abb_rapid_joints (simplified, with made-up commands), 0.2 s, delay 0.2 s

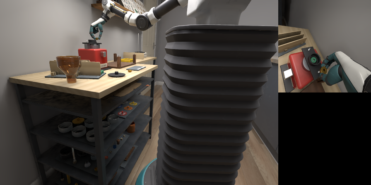R joints 53 35 61 42 -84 -29, 601 -497 1068, 1 0 -100, 97 23 1, 17, tips 15 31 124, 24 62 125, 5 63 125, -10 43 56, -22 42 51. Torso joints 417. Base. Camera 256 624 1025, 2 -95 -32, -100 -3 2
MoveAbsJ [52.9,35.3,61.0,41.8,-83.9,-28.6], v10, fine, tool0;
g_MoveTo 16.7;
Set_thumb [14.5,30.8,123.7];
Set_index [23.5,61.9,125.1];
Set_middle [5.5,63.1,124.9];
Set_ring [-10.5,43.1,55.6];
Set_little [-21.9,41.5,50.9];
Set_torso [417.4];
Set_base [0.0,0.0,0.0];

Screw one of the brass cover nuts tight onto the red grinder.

MoveAbsJ [53.2,35.4,60.2,42.5,-84.1,-28.5], v20, fine, tool0;
g_MoveTo 1.3;
Set_thumb [17.0,55.8,113.7];
Set_index [21.4,47.7,119.8];
Set_middle [6.0,50.9,119.4];
Set_ring [-10.7,43.5,55.3];
Set_little [-21.4,41.3,51.2];
Set_base [-0.1,-0.2,0.0];
